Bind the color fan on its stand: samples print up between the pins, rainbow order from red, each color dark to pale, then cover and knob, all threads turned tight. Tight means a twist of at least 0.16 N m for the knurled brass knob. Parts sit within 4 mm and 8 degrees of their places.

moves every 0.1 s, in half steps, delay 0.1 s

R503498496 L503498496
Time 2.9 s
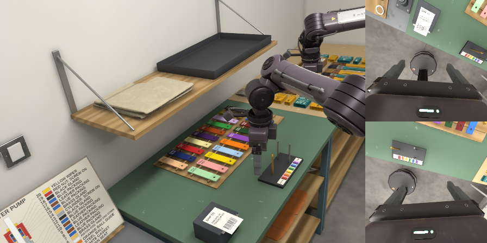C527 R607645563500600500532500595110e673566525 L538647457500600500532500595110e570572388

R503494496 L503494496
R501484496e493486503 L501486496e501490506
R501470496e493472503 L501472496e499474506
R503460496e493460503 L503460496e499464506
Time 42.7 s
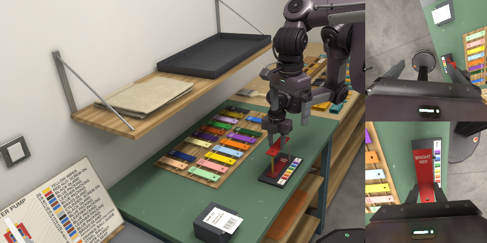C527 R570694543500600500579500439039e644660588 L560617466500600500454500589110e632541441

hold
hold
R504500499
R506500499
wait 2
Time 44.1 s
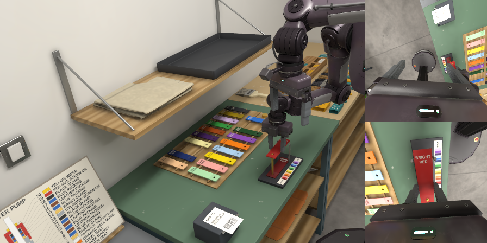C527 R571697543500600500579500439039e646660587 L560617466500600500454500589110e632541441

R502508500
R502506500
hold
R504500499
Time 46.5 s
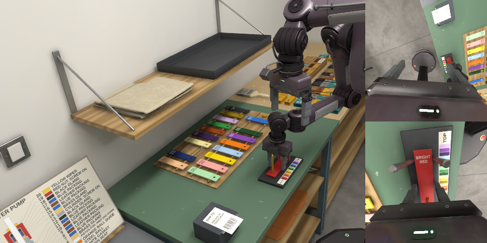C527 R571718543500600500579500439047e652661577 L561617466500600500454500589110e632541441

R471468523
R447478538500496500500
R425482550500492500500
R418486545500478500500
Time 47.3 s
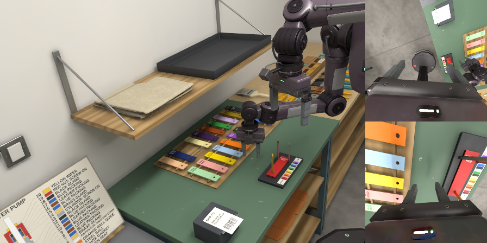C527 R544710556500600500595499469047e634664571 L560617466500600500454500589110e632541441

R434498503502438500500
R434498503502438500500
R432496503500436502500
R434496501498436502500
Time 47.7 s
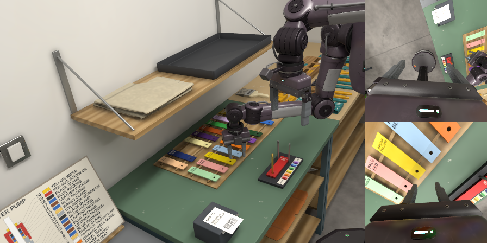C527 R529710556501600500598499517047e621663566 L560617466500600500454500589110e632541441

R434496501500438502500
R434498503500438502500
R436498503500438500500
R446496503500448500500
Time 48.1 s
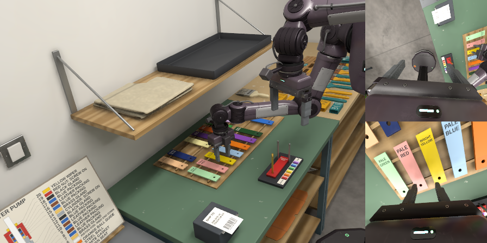C527 R514710557500600500579500561047e606659563 L560617466500600500454500589110e632541441

R459496502500462502500
R478496500500476502500
hold
hold
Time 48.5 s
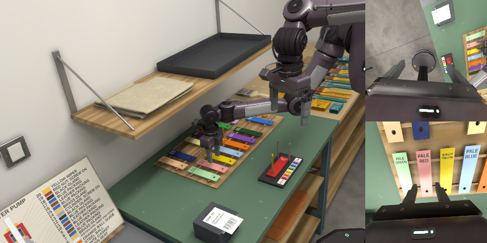C527 R505710557500600500560500580047e597654563 L560617466500600500454500589110e632541440

hold
R502504500
R502524500
R502542500
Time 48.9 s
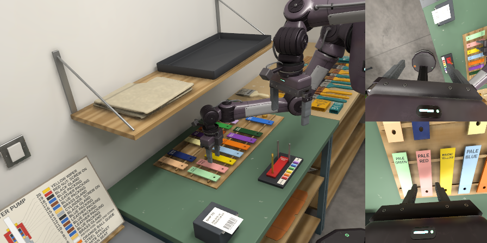C527 R506711557500600500561500580047e597654563 L561617466500600500454500589110e632541441

R502548500
R502540498
R502522498
hold
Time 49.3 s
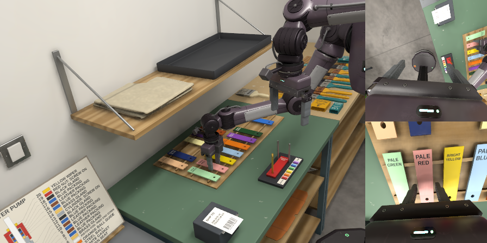C527 R505721557500600500561500580047e596654564 L560617466500600500454500589110e632541441

hold
hold
R504498499
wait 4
R504496499500502500460
R504496499500502500460
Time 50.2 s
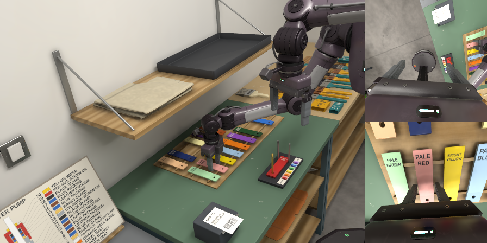C527 R505721557500600500561500579047e596654564 L560617466500600500454500589110e632541441

R502498498500500500460
R502498498500500500460
hold
hold
R504484499
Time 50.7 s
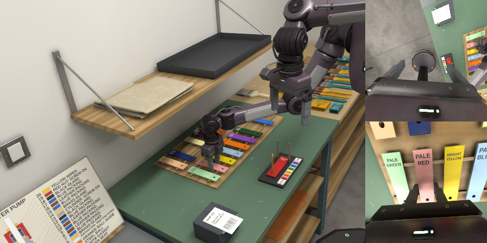C527 R505721557500600500561500579039e596654564 L560617466500600500454500589110e632541441

R506458499
R517442495502510500500
R538442491502524500500
R560444486500538500500
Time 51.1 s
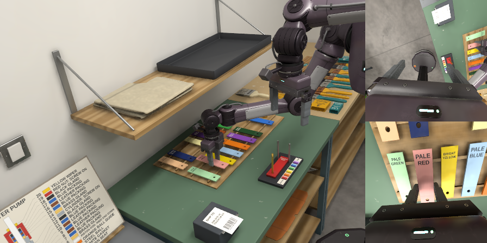C527 R507714557500600500564500577039e598655564 L560617466500600500454500589110e632541441

R579442481500552500500
R590440479500560500500
R594440480500562500500e564520505
R594446480500564498500e561514510
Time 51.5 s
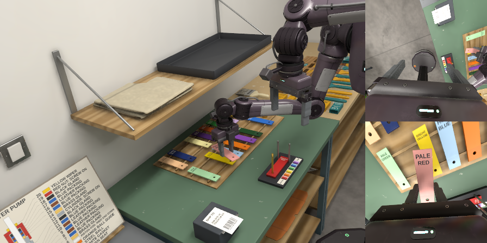C527 R522701553499600500587501549039e612661564 L561617466500600500454500589110e632541441

R592458480500564498500e556510524
R592472480498562498500
R592486480498562498500
R592494480500564500500
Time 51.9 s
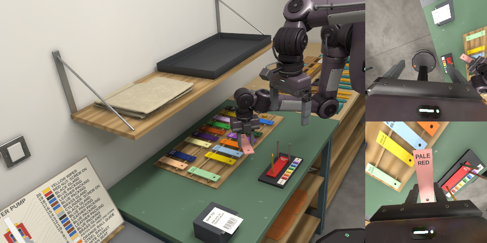C527 R542692549500600500600500503039e627664568 L560617466500600500454500589110e632541441

R594498480502564500500
R589500481500558500500
R579500483498552498500
R560504486500542498500
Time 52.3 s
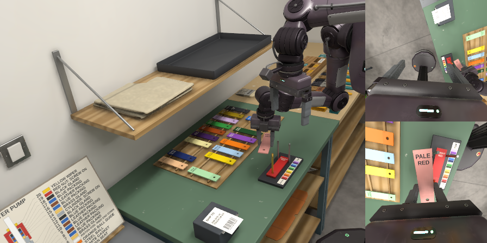C527 R562691545499600500591501458039e641662579 L561617466500600500454500589110e632541441

R538512491500526500500
R519514496500512500500
hold
hold
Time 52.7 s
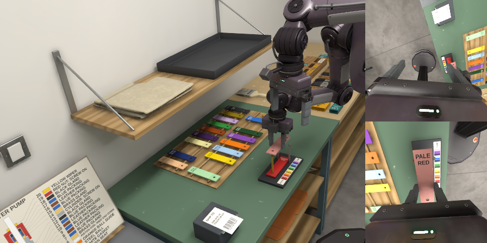C527 R571693543500600500579500439039e647660585 L560617466500600500454500589110e632542441

hold
hold
hold
R502498500
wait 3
R502500500
R500502500
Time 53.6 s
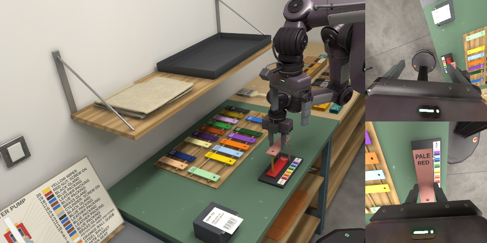C527 R571693543500600500579500439039e647660585 L560617466500600500454500589110e632541441

R502506498
R502508498
R502510498
R502510500
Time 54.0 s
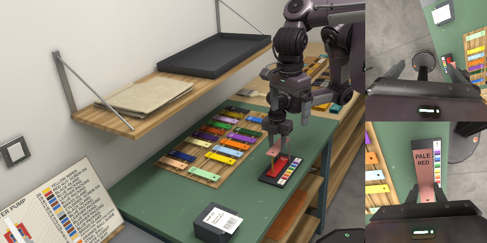C527 R571695543500600500579500439039e647660585 L560617466500600500454500589110e632541441

R504510501
R504508501
R502508498
R502510498
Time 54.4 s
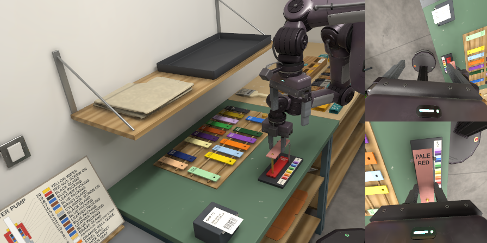C527 R571697543500600500579500439039e648660584 L560617466500600500454500589110e632541441

R502510498
R504506501
hold
R502498498
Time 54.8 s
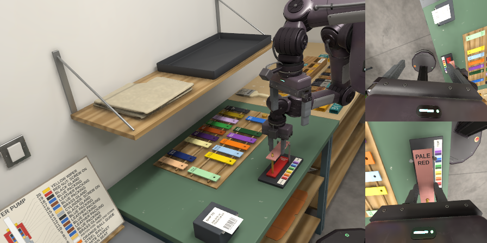C527 R571699543500600500579500439039e649660584 L560617466500600500454500589110e632541441

hold
hold
R502516500
R502540500
R504560499
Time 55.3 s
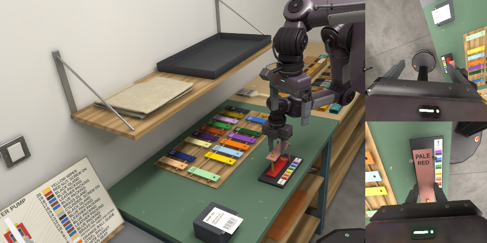C527 R570701543500600500579500439039e649660583 L560617466500600500454500589110e632541441

R502572498
R502566498
R502550500
R502528500
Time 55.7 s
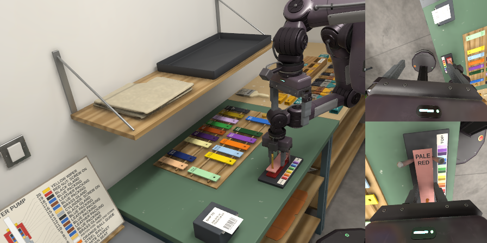C527 R571715543501600500579500439039e653660578 L560617466500600500454500589110e632542441

hold
hold
R504500501500500500510
R502500500500500500508
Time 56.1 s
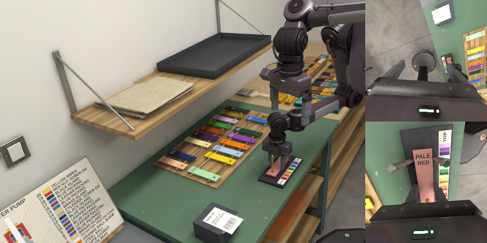C527 R571719543500600500579500439039e653660576 L561617466500600500454500589110e632541441

hold
hold
R502492498
R502474500
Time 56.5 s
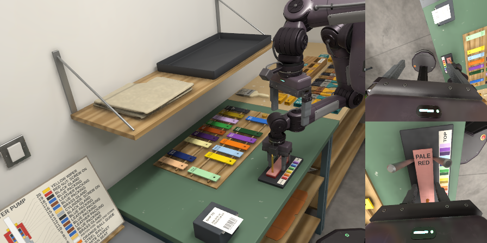C527 R571719543500600500579500439047e653660576 L560617466500600500454500589110e632542441

R497460505
R480466516
R461478531
R441482547500498500500
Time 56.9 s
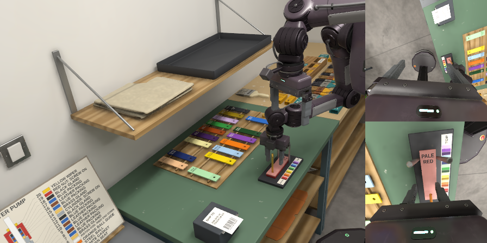C527 R567713546500600500579500439047e651661578 L561617466500600500454500589110e632541441

R428482565500490500500
R428488581500474500500
R436492593500460500500
R443496599500452502500
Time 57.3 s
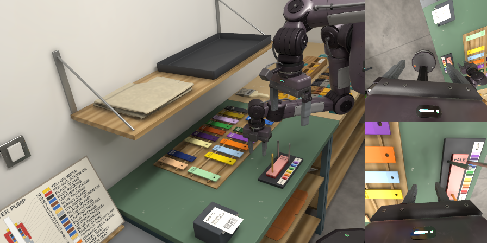C527 R552710561501600500587499450047e642663571 L560617466500600500454500589110e632542441

R447496600502446502500
R449496600502442500500
R447498601502442500500
R447498601500444502500
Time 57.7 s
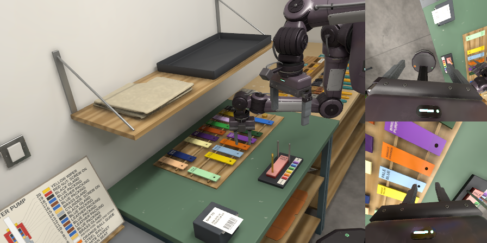C527 R540710584501600500599499489047e630664567 L561617466500600500454500589110e632541441

R447496600500444502500
R447496600502444500500
R449496600502444500500
R449496602502444502500
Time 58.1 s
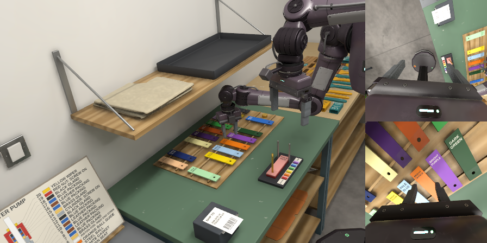C527 R527710606501600500595499532047e614661572 L560617466500600500454500589110e632541441

R447496600502444502500
R448496598500446500500
R454496589500450500500
R466496569502462502500e448438565
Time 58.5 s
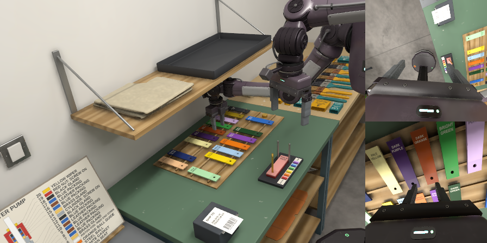C527 R515710628501600499573500568047e597652585 L560617466500600500454500589110e632541440

R481498545502474502500e466450548
R494496521e481472525
hold
hold
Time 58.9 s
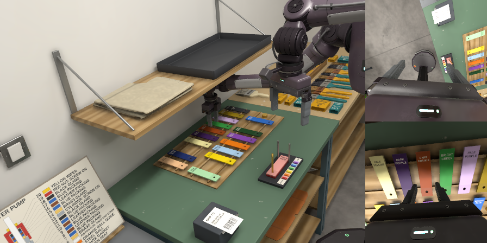C527 R511710637500600500561500579047e590642595 L560617466500600500454500589110e632541440

hold
R504498499500500500500
hold
R502514498
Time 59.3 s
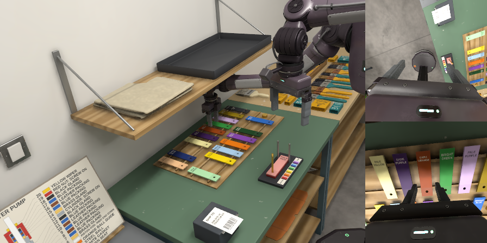C527 R511710637500600500561500579047e590642595 L560617466500600500454500589110e632541440

R503538496
R505548497
R504544499
R502526498
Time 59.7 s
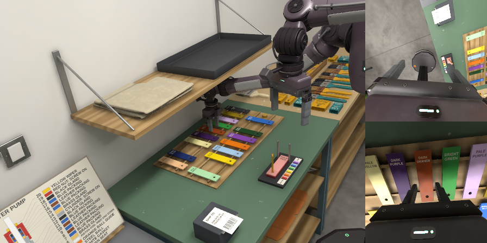C527 R511718636500600500561500579047e589641596 L560617466500600500454500589110e632541440

hold
R504498499
hold
R505496497500500500460
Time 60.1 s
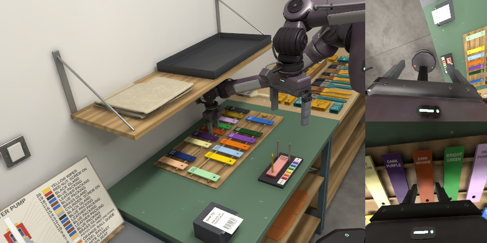C527 R511721637500600500561500579047e588639597 L560617466500600500454500589110e632541440

R505496497500500500460
R505496497500500500460
R504496499500500500460
R504496499500500502490
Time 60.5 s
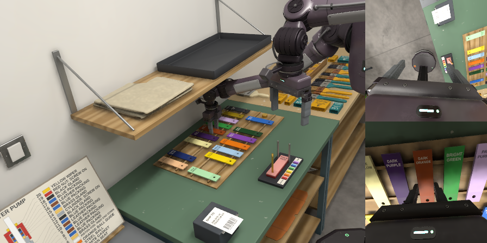C527 R511721636500600500561500579039e588639597 L560617466500600500454500589110e632541440

R503480496500500502490
R503456495500500500490
R511452486500510500500
R519464475500522500500
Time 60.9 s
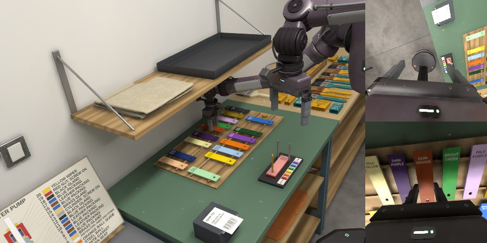C527 R511715636500600500562500578039e589641596 L560617466500600500454500589110e632541440

R529478459500536500500
R537486448500548500500
R541490441500556500500
R541490437500558500500
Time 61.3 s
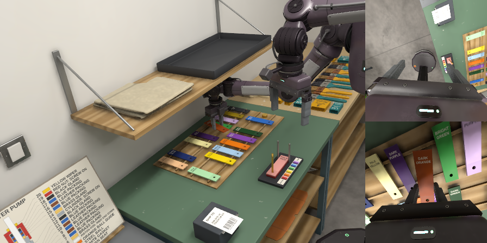C527 R517711627499600500583500556039e597651587 L560617466500600500454500589110e632541440

R543490437500558498500
R543490437500558498500
R546486434500558500500
R550480426498558500500
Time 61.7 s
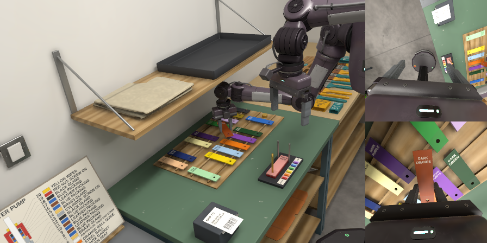C527 R526709613500600501599500514039e608658577 L560617466500600500454500589110e632541440

R555470419498554500500
R559460412500546500500
R561452410500538500500
R561450410500534500500e556506495
